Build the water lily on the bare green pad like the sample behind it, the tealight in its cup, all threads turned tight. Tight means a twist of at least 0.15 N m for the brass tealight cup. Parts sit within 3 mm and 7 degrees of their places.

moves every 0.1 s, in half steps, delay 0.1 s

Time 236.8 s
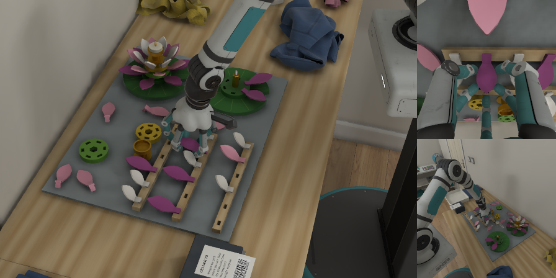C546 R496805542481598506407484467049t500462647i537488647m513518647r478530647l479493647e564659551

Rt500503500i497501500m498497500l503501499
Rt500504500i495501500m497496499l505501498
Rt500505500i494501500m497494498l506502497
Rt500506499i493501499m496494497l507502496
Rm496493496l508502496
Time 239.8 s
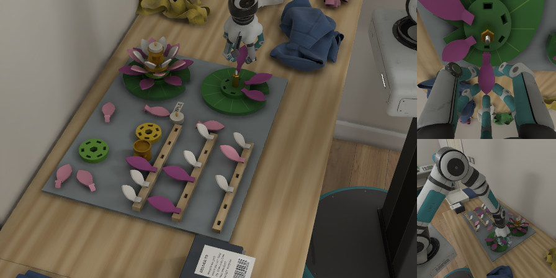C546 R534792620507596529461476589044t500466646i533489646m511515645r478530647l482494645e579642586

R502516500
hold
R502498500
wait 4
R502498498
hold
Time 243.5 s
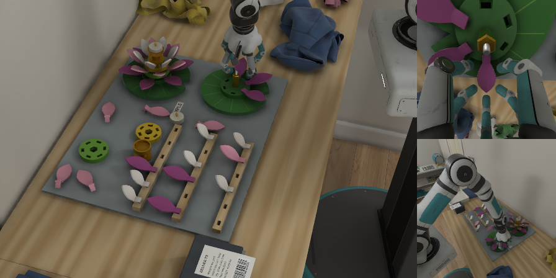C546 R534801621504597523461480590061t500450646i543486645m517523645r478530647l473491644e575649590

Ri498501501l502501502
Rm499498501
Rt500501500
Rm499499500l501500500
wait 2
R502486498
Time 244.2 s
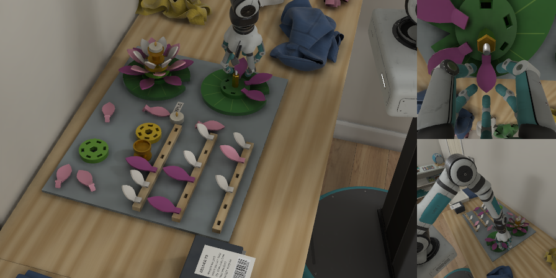C546 R534801621504597523461480590055t500457647i541486647m516522647r478530647l474492647e575649590

R499470492
R494448478500494500500
R489432463498484498500
R476438434496472498500
R461456407494462499500
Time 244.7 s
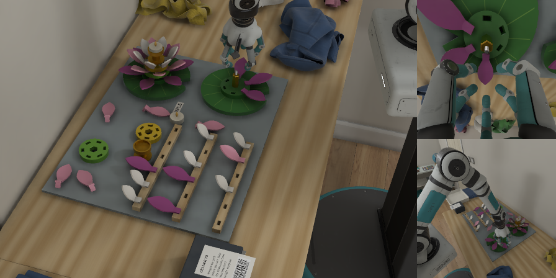C546 R532789614503597522454481587055t500457647i541486647m516522647r478530647l474492647e582640583

R456478392494456497500
R453492386494452497500
R453500384494452499500
R453500386494452499500
R453500386496450500500
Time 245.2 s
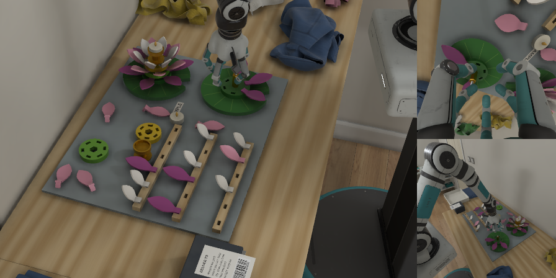C546 R519785584496598518421486560055t500457647i541486647m516522647r478530647l474492647e579640568

R451498386496450500500
R453498386496452500500
R453498386496452502500
R451500386498450502500
R451500386498450502500
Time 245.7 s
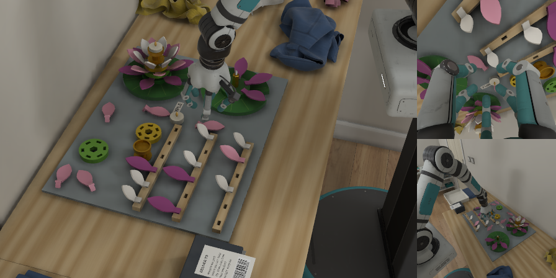C546 R507785555490599513403487522055t500457647i541486647m516522647r478530647l474492647e576643557

R454506388498450502500
R454516390500452504500
R459538401500458504500
R466554419500466504500
R479548450498478504500
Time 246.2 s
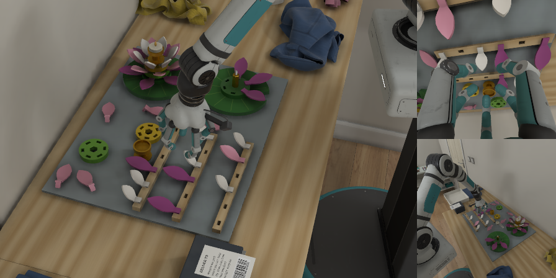C546 R493789524484598507404486478055t500457647i541486647m516522647r478530647l474492647e570654543

R492532477498488502500
R500514496
hold
hold
hold
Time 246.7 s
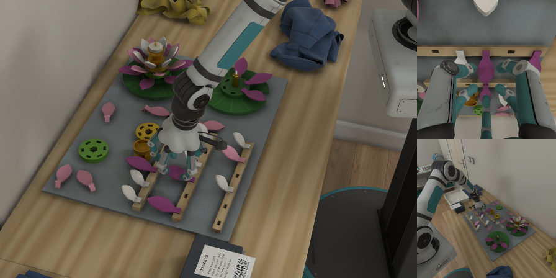C546 R490798516482598505407485467055t500457647i541486647m516522647r478530647l474492647e566661539

hold
hold
R502498504
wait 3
R498508502
R496520502500502502500
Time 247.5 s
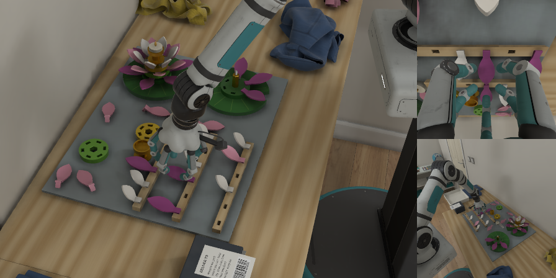C546 R490798516482598505407485467055t500457647i541486647m516522647r478530647l474492647e566662539

R496524504
R498520504
R500516504
R500512502
R500506502
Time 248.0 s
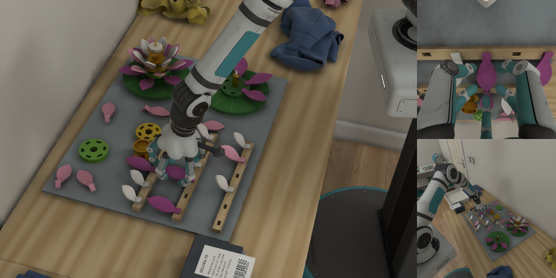C546 R489804517481598506407484468055t500457647i541486647m516522647r478530647l474492647e564666538

R500502502
hold
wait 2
Rt500506500i494502500m496495500l506502500
hold
Rt500505500
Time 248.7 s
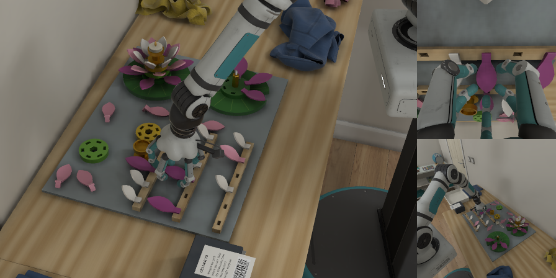C546 R489805517481598506407484468050t500461647i538488647m513519647r478530647l478493647e564667538

Rt500503500i497501500
Rt500504499i495502500m499498499
Rt500505499i493502499m498496499l503501499
Rt500506498i492502499m498495498l504501499
Rt500507498i491502498m498494498l505501498
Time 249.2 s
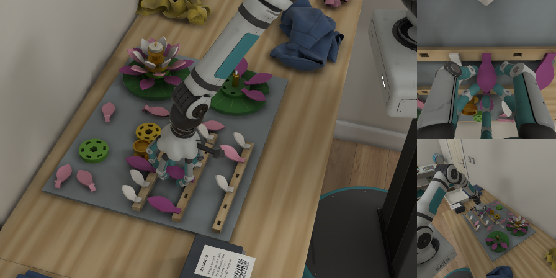C546 R489805517481598506407484468047t500463647i536489647m512517647r478530647l480494647e564667538

Ri491501497m498494497
Rt500506498i491501496l505501498
hold
hold
R500486502
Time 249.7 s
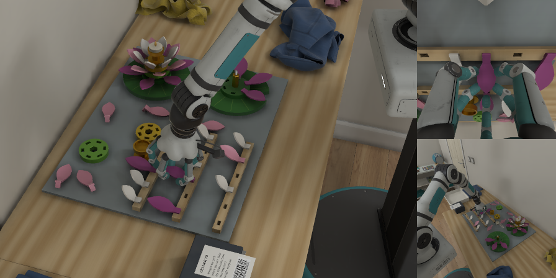C546 R489805517481598506407484468045t500464646i533489646m512516646r478530647l481494647e564667538

R502470502
R505452506500496500500
R509440513500490498500
R522452538500476496500
R534470561500458496500
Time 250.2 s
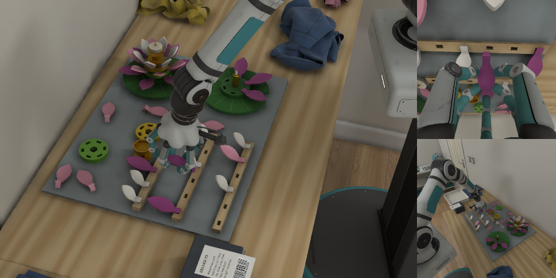C546 R490794519482598504409484462045t500465646i533489646m511516646r478530647l481494647e567660540

R541486571498450496500
R541494571498448498500
R539498571498448498500
R539498571498450498500
R538500569498452498500
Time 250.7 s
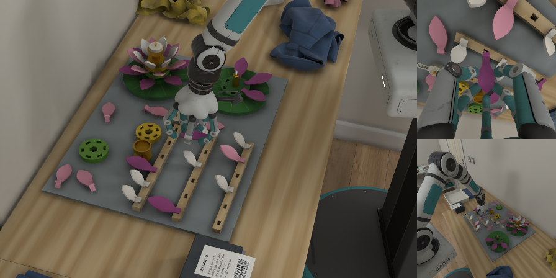C546 R500792537484599494435485425045t500465646i533489646m511516646r478530647l481494647e571650552

R538498567496450500500
R538498567496450502500
R538498569496450502500
R538500569496450502500
R538500567496450504500
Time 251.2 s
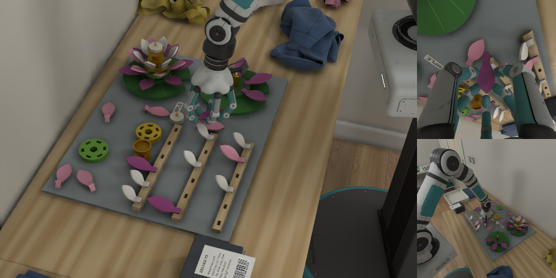C546 R511792557489598483480481404045t500465646i533489646m511516646r478530647l481494647e574645567

R539498571495450507500
R541498573495448507500
R541500573495448509500
R538504569495450509500
R534508559495458507500
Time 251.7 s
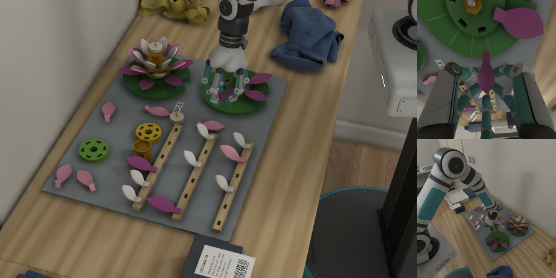C546 R522792576492596473527476407045t500465646i533489645m511516646r478530647l481494647e576644581

R521512536496474504500
R509514513
hold
R502500500502498500500
hold
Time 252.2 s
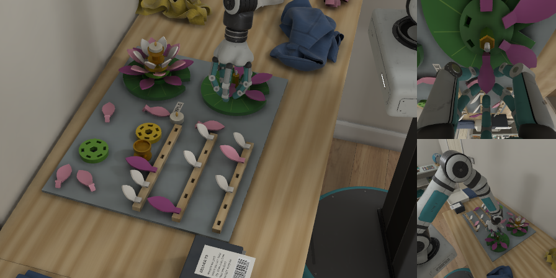C546 R525795581494595471538475411045t500465646i533489645m511516646r478530647l481494647e576646585

R500498502500500502500
hold
hold
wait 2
R502500498
hold
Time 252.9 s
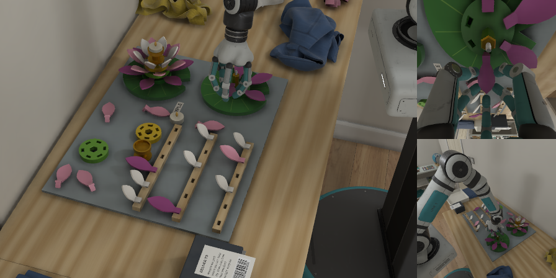C546 R524795581493595471539476411045t500465646i533489645m511516646r478530647l481494647e576646585

hold
hold
R504502502498500498500
R506504501496500498500
R504506500
R502506496
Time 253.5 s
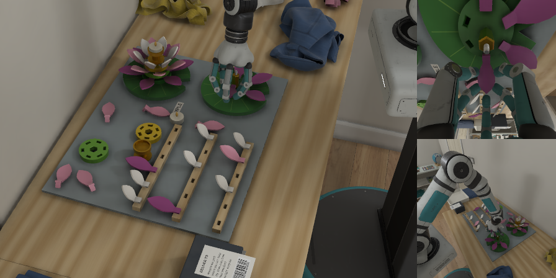C546 R525796581494595469539474412045t500465646i533489645m511516646r478530647l481494647e575646586

R501506494
R500504496
R500504498
R502504500
hold
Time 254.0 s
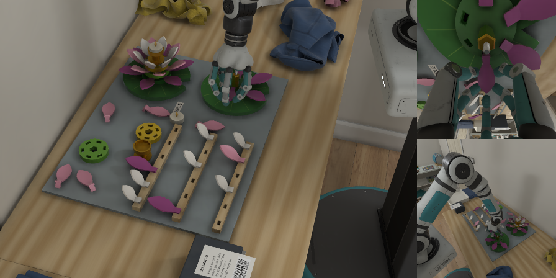C546 R525798579494595469539474412045t500465646i532489645m511516646r478530647l481494647e574648585

hold
R502500500
hold
hold
hold
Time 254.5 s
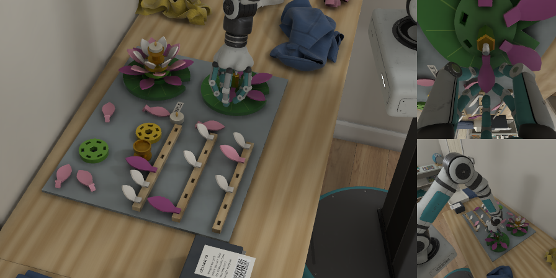C546 R525798579494595469539474411045t500466646i532489645m511516646r478530647l481494647e574648585

hold
R502500500
R502502500
R502504500
R502504500
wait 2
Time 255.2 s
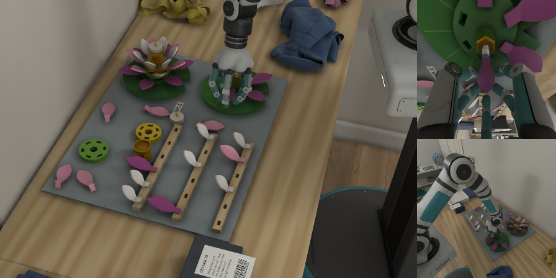C546 R525799579494595469539474411045t500466646i532489645m511516646r478530647l481494647e573649586

hold
R502500500
R500504500
R500506500
R502506500
R502504500
R502502500
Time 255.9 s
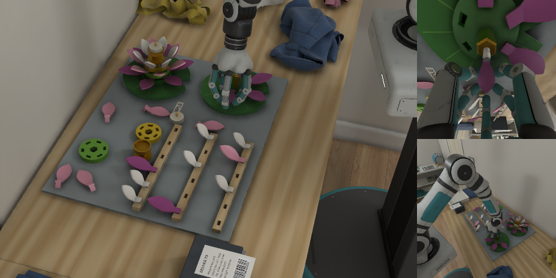C546 R525801580494595469539474411045t500466646i532489645m511516646r478530647l481494647e572650586

hold
R502500498
hold
hold
Rt500492500i509497500m505506500l493498500
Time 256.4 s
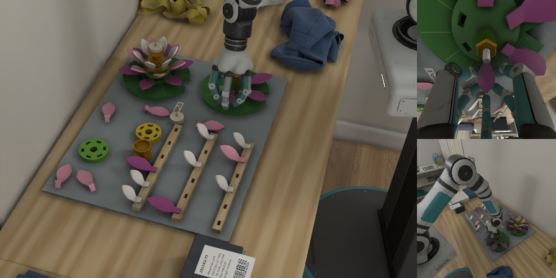C546 R525801579494595469539474411045t500466646i532489645m511516646r478530647l481494647e572650586

Rt500487500i510497499m505507499l492497499
Rt500483499
Rt500494500i507498500m503504500l495498500
R502498502t500502501i502499502m500501501l499500501
Rt500506501i499500502l501500501
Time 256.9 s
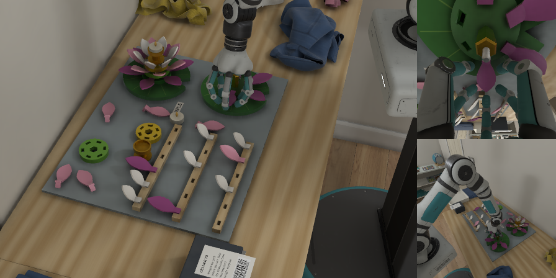C546 R525801579494595469539474412060t500451646i543486645m516522645r478530647l473491646e572650586

Rt500505501m499499501
hold
Rt500501500
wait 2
R502486504
R503474506500502500500
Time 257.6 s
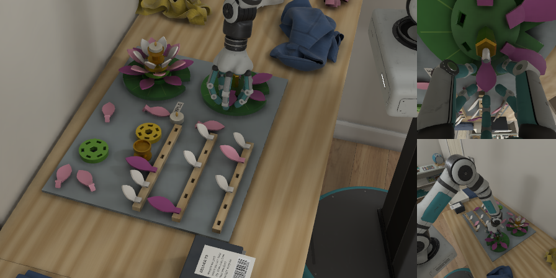C546 R525801579494595469539474412055t500457647i541487646m515522647r478530647l475492647e572649586

R497458494502508498500
R487452473502516496500
R470464438505532493500
R460482409507546491500
R457494402507550491500
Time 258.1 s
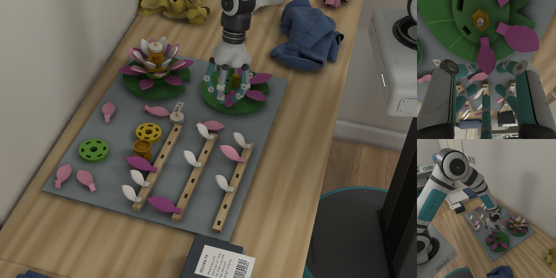C546 R520792571492596474520476405055t500457647i541486646m515522647r478530647l475492647e576643576

R457496406505548493500
R460498409503548494500
R462498413504546496500
R462498415504546496500
R462496415504546498500
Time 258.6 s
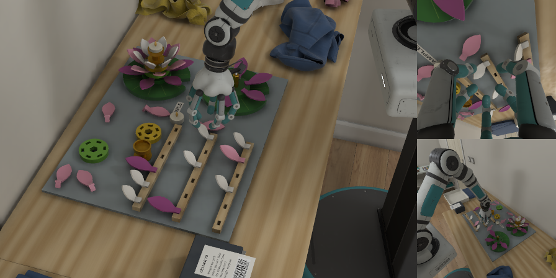C546 R508791545489598483476481405055t500457647i541486646m515522647r478530647l475492647e573646559

R462498417504546498500
R462498417504546500500
R462498413502548500500
R460496409502548500500
R457498406502550502500
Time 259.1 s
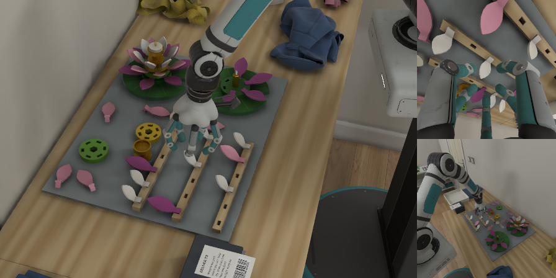C546 R497791521485599493437486423055t500457647i541486646m515522647r478530647l475492647e570653544

R455500402502554504500
R457506402502554504500
R459516407502550504500
R467524429501540506500
R482524459498524504500
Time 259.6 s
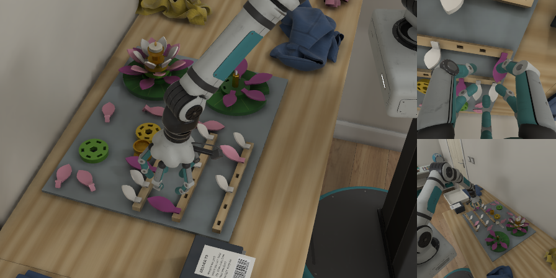C546 R484794495482598505410486460055t500457647i541486646m515522647r478530647l475492647e566670528

R492518483498510502500
hold
hold
hold
hold
